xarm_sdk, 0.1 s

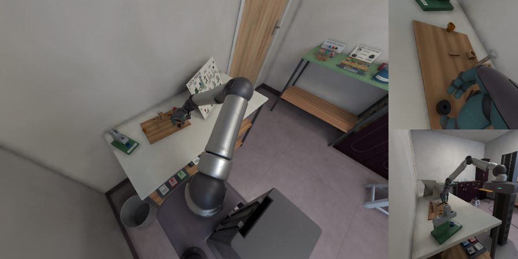R 545 -217 43, 0 0 -100, 74 67 0, 37, tips 15 21 124, 24 73 126, 6 73 125, -10 40 66, -21 39 60. Base. Camera -1 104 804, 46 -39 -80, -65 -76 0
arm.set_servo_cartesian([545.0, -216.7, 43.1, -179.8, -0.2, 132.4])
arm.set_gripper_position(330)
arm.move_thumb(15.2, 20.5, 124.5)
arm.move_index(23.5, 72.9, 125.6)
arm.move_middle(6.0, 72.7, 125.3)
arm.move_ring(-10.5, 39.8, 66.2)
arm.move_little(-21.1, 38.7, 59.9)
base.move(0.0, 0.0, 0.0)

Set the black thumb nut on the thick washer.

arm.set_servo_cartesian([544.5, -217.6, 24.2, -179.9, 0.3, 129.9])
arm.set_gripper_position(326)
arm.move_thumb(15.3, 20.6, 124.5)
arm.move_middle(6.1, 72.0, 124.9)
arm.move_ring(-10.6, 39.9, 66.1)
arm.move_little(-20.7, 38.6, 60.0)
